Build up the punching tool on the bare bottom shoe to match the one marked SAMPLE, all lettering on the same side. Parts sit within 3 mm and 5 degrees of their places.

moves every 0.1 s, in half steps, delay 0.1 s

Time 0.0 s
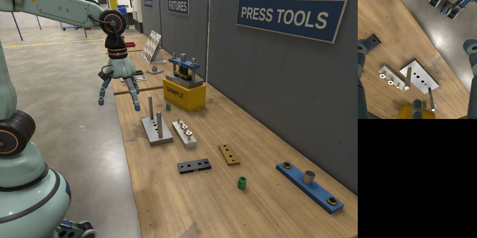C530 R451579424501600500436500577142t500418647i571541647m429541647e368498401

hold
R500492500
R501476502e499480498
R501460502502500499500e499460498
R505454504e501448497
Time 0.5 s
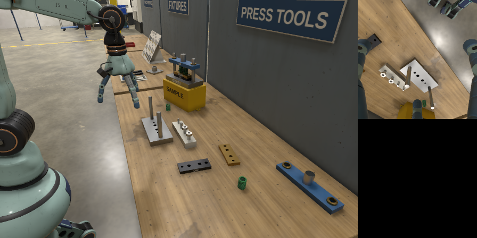C530 R451575424501600500436500577142t500418647i571541647m429541647e368497401

R504462502e503452498
R499474498498500501500e504458500
hold
R496502498498500501500
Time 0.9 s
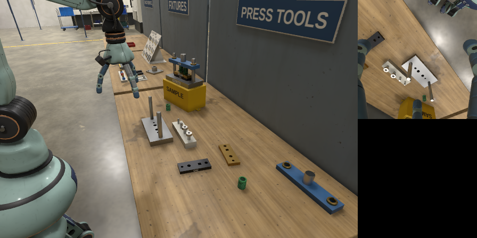C530 R451568425501600501436500577142t500418647i571541647m429541647e369487401

R496504498
hold
hold
hold
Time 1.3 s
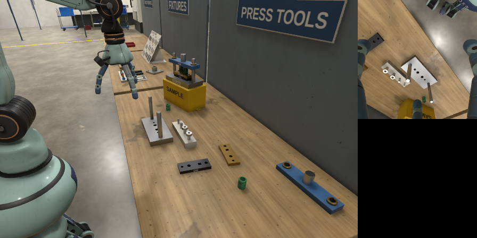C530 R451568424501600500436500577142t500418647i571541647m429541647e369486401

B504497496
B509491488
B516484478
B522478469
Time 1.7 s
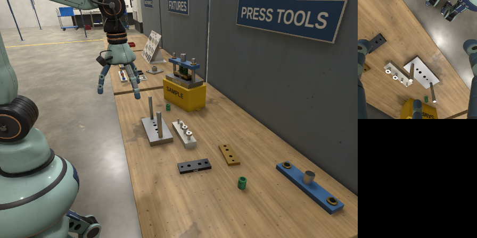C530 R454568422501600500437501578142t500418647i571541647m429541647e371486401

B528472462
B532468456
B534465452
B535464450
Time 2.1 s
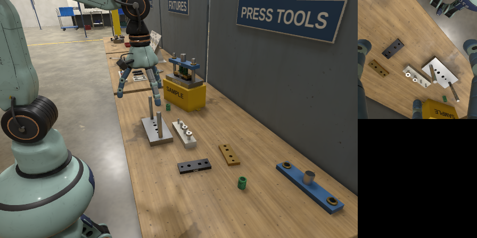C530 R475568410501600500447500585142t500418647i571541647m429541647e387486398

B535464451
B533466454
B530469457
B526473463
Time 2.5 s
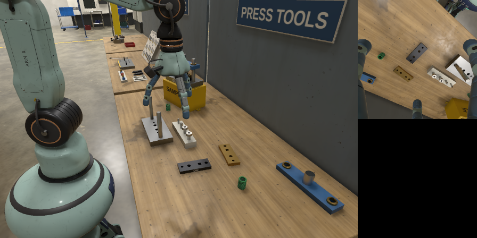C530 R497569391500600500460500592142t500418647i571541647m429541647e409486393

B521479470
B515485479
B508492488
hold
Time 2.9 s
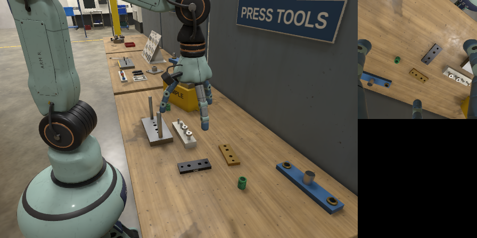C530 R508569379500600500468500595142t500418647i571541647m429541647e421486388

R494498501
hold
hold
hold
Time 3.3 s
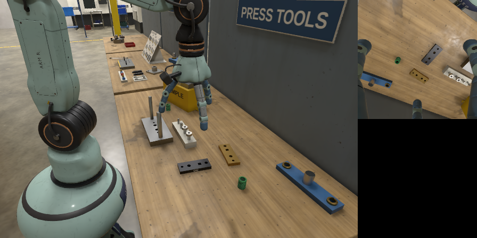C530 R507568379501600500468500595142t500418647i571541647m429541647e422486387

R499508517501502502500t500511500i491495500m509495500
R494518536503504501500t500512500i490494500m510494500
R495526553503508501500t500511500i490495500m510495500
R493530565503510501500t500507499i491495499m509495499
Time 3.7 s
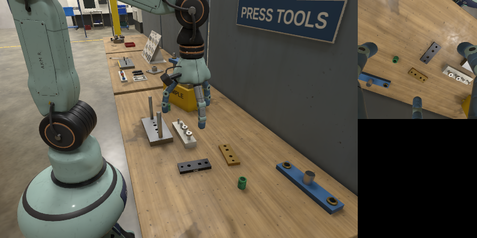C530 R507571385500600501470499595127t500429647i562536647m438536647e422486387

R494532570506510501500t500506500i491495500m509495500
R494532570506508501500t500505500i491494500m509494500
R494532570506508501500t500506500i490494500m510494500
R493534568506510501500t500507500i490494500m510494500
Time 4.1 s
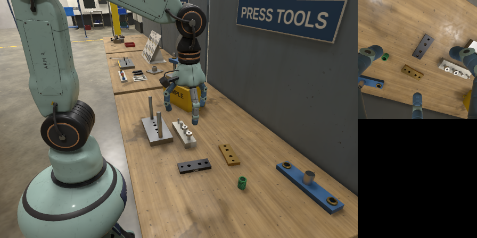C530 R505578400499600503477497597107t500436647i552530647m448530647e424486387

R493534568507510500500t500508500i490494500m510494500
R494532570507510500500t500508500i490494500m510494500
R494532570506510501500t500508500i490494500m510494500
R494534570506510501500t500508500i490494500m510494500
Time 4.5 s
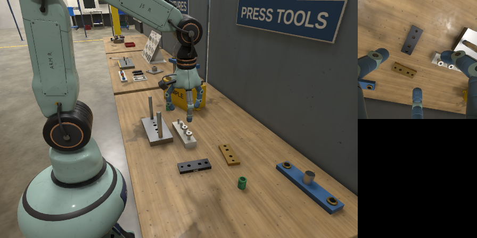C530 R504585415499600507484493599082t500445647i540523647m460523647e427487388

R494532570507508500500t500508500i489494500m511494500
R494532570507508500500t500511500i489494500m511494500
R493532568506510501500t500512500i489494500m511494500
R493534568504510500500t500512500i489494500m511494500
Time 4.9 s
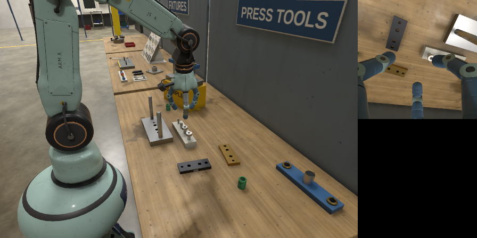C530 R502592430499599510491489599056t500456647i528516647m472516647e433487391

R494532570506510499500t500512500i495497500m505497500
R494532570507510500500t500513500i495497500m505497500
R494532570507510500500t500513500
R495532569506508499500t500503499i493496498m507496498
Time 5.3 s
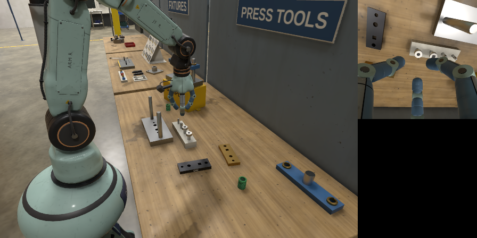C530 R501600446500599514499486599034t500472647i520512647m480512647e439489396

R494532570506508499500t500510495i485491492m515491492
R494534570506510501500t500502500i500500499m500500499
R494534570506510501500i504503502m496502502
R494532570506510499500i508505504m492505504
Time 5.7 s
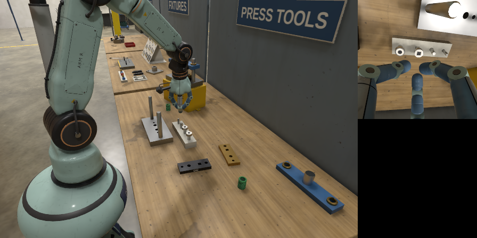C530 R499607461501599517506483598016t500480645i512507643m488507643e445492404

R494532570506510499500
R494534570506510499500
R493534568507508500500
R493536568507508500500
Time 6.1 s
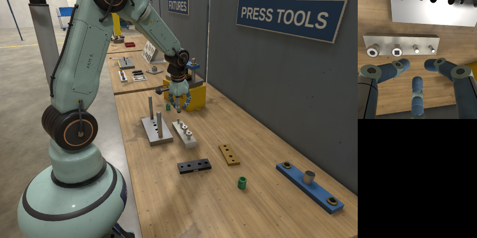C530 R498614476503598520513479597027t500478647i518511647m482511647e450496413

R496544561504508500500
R495550553503508498500
R496548535
R499538517
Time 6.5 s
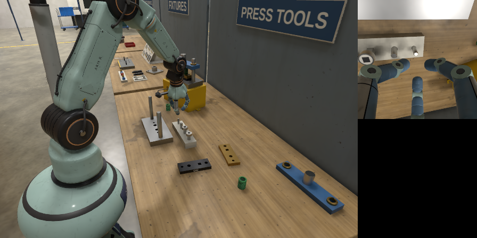C530 R497624489504597523518477596027t500478647i518511647m482511647e455502423

R499522506503500501500
hold
hold
hold
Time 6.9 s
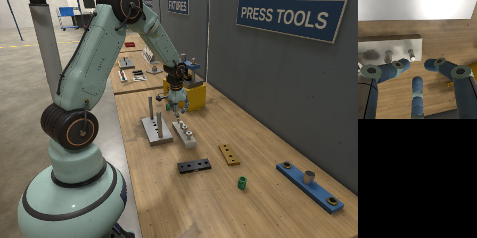C530 R497628490504597524519476595027t500478647i518511647m482511647e457505427

R498514497
R497526495
R498532497
R500532500502502499500
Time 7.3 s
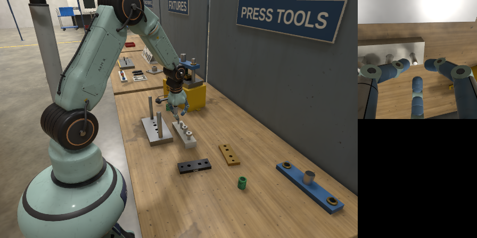C530 R496632490504597524518476595027t500478647i518511647m482511647e457506428

R500530500
R500526500
R500514500
hold
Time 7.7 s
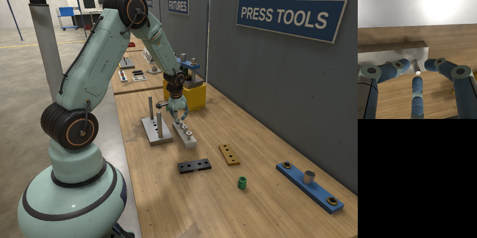C530 R496638490505597524519475595027t500478647i518511647m482511647e460509430

hold
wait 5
Rt500505500i496497500m504497500
hold
Rt500505500i496497500m504497500
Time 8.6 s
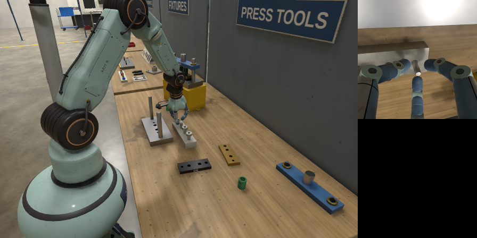C530 R496638490505597524519475595023t500480647i517510647m483510647e460509430

Rt500505500i495497500m505497500
Rt500505500i495498500m505498500
Rt500505500i495498500m505498500
Rt500505500i495497500m505497500
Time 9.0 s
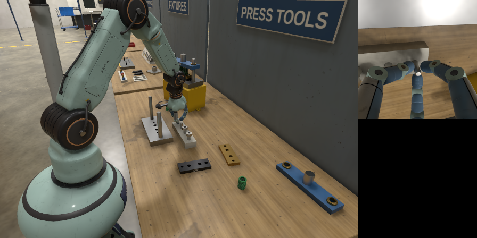C530 R496638490505597524519475595011t500487647i511507647m488507647e460509430

Rt500505500i495497500m505497500
Rt500502499i497498498m503498498
Rt500505497i493496495m507496495
Rt500508495i489493492m511493492
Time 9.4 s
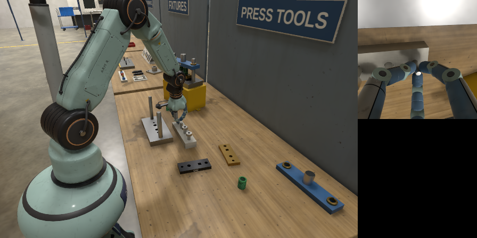C530 R496638490505597524519475595007t500489647i510506648m490506648e460509430

Rt500509495m512493493
Rm511494493
hold
hold
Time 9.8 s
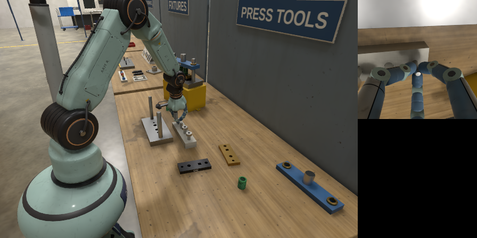C530 R496638490505597524519475595005t500489646i509505646m491505646e460509430

R500484500i489495494
R498466501
R498450501
R494442501498496501500
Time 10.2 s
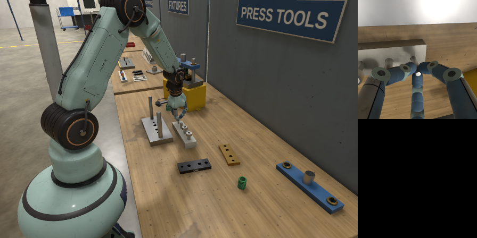C530 R496633490505597524519475595005t500489646i509505646m491505646e458507429

R476432503497488499500
R455426507497478499500
R431436510496468500500
R415454515494460501500
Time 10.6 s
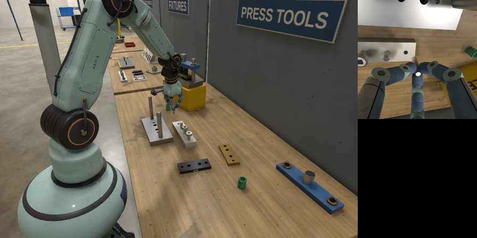C530 R487617491502597523504477597005t500489646i509505646m491505646e449499421

R407474517493456500500
R406492516493456500500
R423522512494462501500
R445548510496472500500
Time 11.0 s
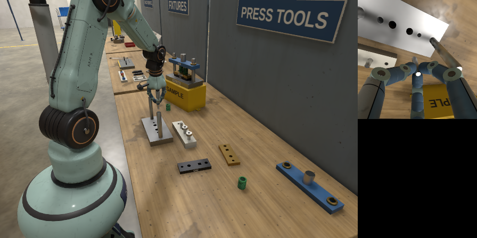C530 R467615494496598517474482595005t500490646i509505646m491505646e442497422

R471552506
R489538502500496500500
R497520499
hold
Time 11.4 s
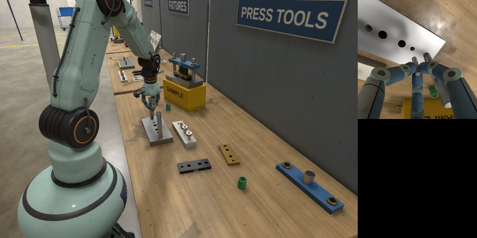C530 R463623495495599516468483593005t500489646i509505646m491505646e443500427

hold
hold
R501510502499500503500
R503524501
R504532502498498504500
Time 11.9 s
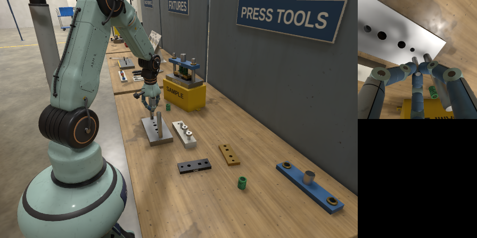C530 R463625495495599516468483593005t500489646i509505646m491505646e443501428

R502534503
R502530503499500503500
R500522500
R502510499
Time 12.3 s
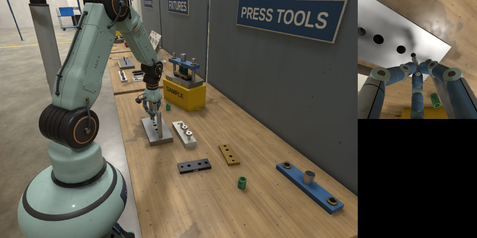C530 R464632496492599515468484593005t500489646i509505646m491505646e446504433

R500504500
hold
hold
R500504500
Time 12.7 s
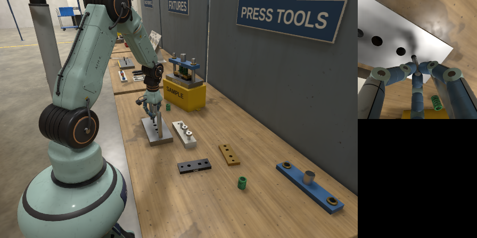C530 R464633496492599515468483593005t500489646i509505646m491505646e447505434

R499508498
R499510498
R500510500
hold
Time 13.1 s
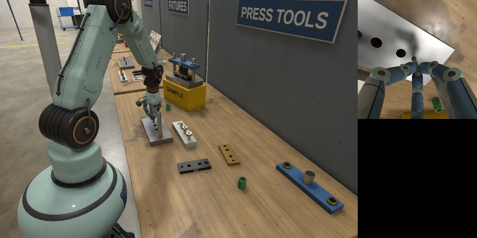C530 R464635495492599515468483593005t500489646i509505646m491505646e447506435

R502502499m510495495
hold
R500500500
hold
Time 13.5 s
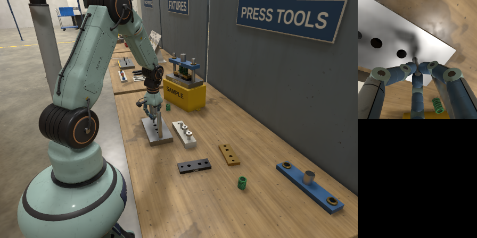C530 R464635495492599515468483593005t500490646i509506646m491506646e447506435

R498504501499500498500
R500508500
R500510500
R500508500t500506497i492495496m508496496
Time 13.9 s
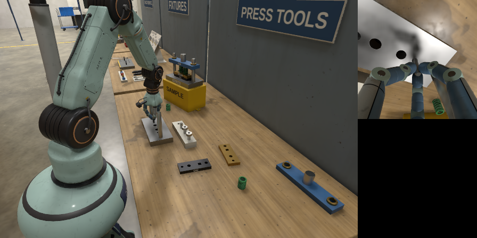C530 R464637495493599514468484593005t500490646i509506646m491506646e447506435

R500504500t500502499i497498499m503498499
R500502500t500499500i501501500m499501500
Rt500497500i503502500m497502500
Rt500495500i504503500m496503500
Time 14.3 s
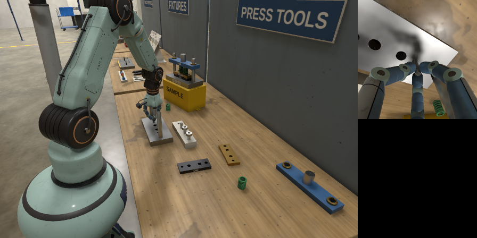C530 R464637495493599514468484593008t500488647i510506647m490506647e448507436

Rt500490500i509505500m491505500
Rt500492500i507504500m493503500
Rt500495500i505502500
Rm499500500
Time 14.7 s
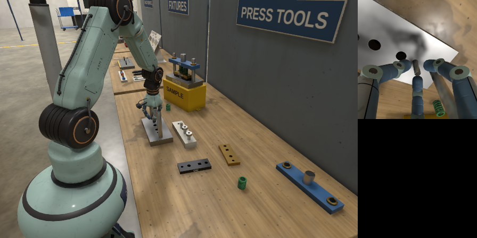C530 R464638495493599514468484593025t500479646i517511647m482510647e448507436

hold
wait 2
R500482500m499501500
R502460499500502500500
R507438496500508500500
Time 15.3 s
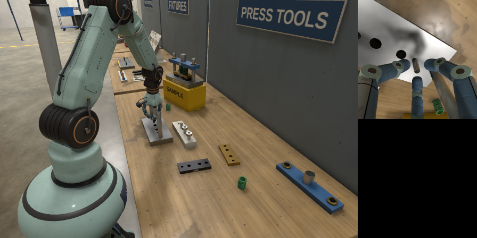C530 R464635495493599514468484593026t500479647i518510647m482510647e447506435

R516426492500518500500
R536426482502540499500
R556434472504560500500
R565452469504570500500
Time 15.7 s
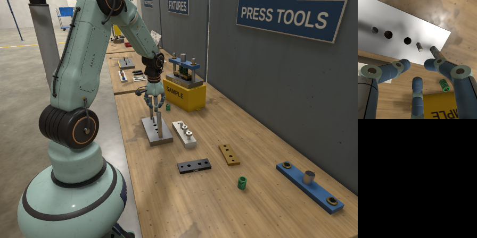C530 R470620493497598517489483598027t500479647i518510647m481511647e444499426

R565468469503572498500
R566478471503574498500
R566486471502572496500
R568502470502574496500
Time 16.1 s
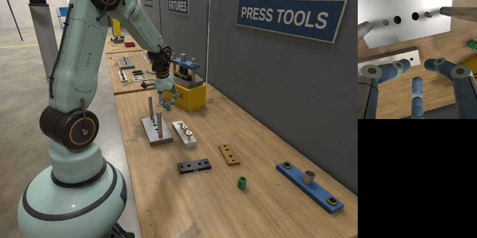C530 R485613486507598520541479589027t500479647i518510647m481511647e444496417

R565520469501572494500
R554550476501558494500
R539572483501542494500
R521568492501524497500
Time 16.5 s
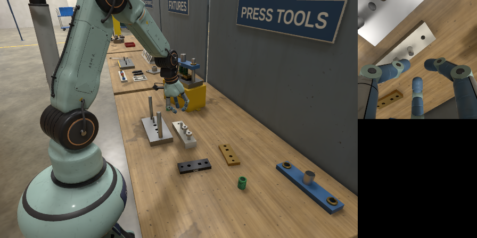C530 R498620480518597515577476560027t500479647i518510647m481511647e448498418

R506548499
R499526498
hold
hold
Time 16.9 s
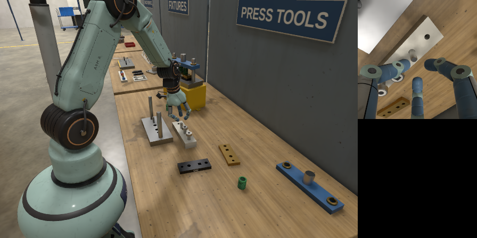C530 R499628479520597514580476554027t500479647i518510647m481511647e453502424

hold
R499514503500502500500
R499526503
R499532503
